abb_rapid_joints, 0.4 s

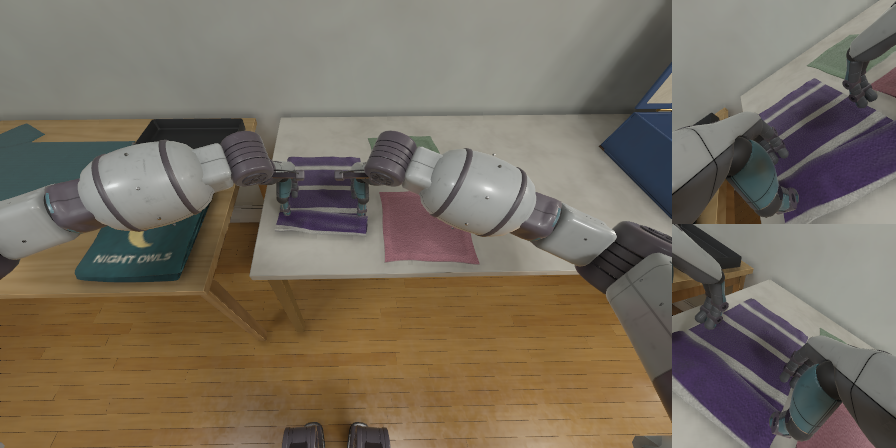R joints 76 40 -67 115 37 -82 64, 667 -67 72, -11 4 -99, 99 7 -10, 52, tips 21 22 153, 30 94 154, 6 94 154. L joints 84 50 -76 117 41 -73 66, 670 137 73, -9 -3 -100, -99 6 9, 52, tips 21 -22 153, 30 -94 155, 6 -94 155. Torso joints 473. Base. Head 0 54. Camera 193 0 624, 58 0 -81, 0 -100 0
T_ROB_R: MoveAbsJ [75.9,40.4,-66.6,115.4,36.8,-82.2,63.6], vmax, fine, tool0;
T_ROB_R: g_MoveTo 51.6;
T_ROB_R: Set_thumb [21.4,22.3,152.8];
T_ROB_R: Set_index [30.0,94.2,154.5];
T_ROB_R: Set_middle [5.6,94.3,154.5];
T_ROB_L: MoveAbsJ [83.9,50.2,-76.4,116.8,41.2,-73.2,66.1], vmax, fine, tool0;
T_ROB_L: g_MoveTo 51.8;
T_ROB_L: Set_thumb [21.2,-22.1,152.8];
T_ROB_L: Set_index [30.2,-94.2,154.5];
T_ROB_L: Set_middle [5.5,-94.3,154.6];
Set_torso [473.3];
Set_base [0.0,0.0,0.0];
Set_head [0.0,54.4];

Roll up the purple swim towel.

T_ROB_R: MoveAbsJ [74.9,41.4,-68.4,119.5,30.6,-81.8,67.2], vmax, fine, tool0;
T_ROB_R: g_MoveTo 54.9;
T_ROB_R: Set_thumb [21.4,21.1,152.8];
T_ROB_R: Set_index [30.0,95.2,154.5];
T_ROB_R: Set_middle [5.7,95.5,154.4];
T_ROB_L: MoveAbsJ [82.1,51.1,-76.7,120.9,34.3,-73.3,69.8], vmax, fine, tool0;
T_ROB_L: g_MoveTo 54.7;
T_ROB_L: Set_thumb [21.3,-20.5,152.8];
T_ROB_L: Set_index [30.2,-95.2,154.5];
T_ROB_L: Set_middle [5.5,-95.3,154.5];
Set_torso [472.4];
Set_head [0.0,54.6];
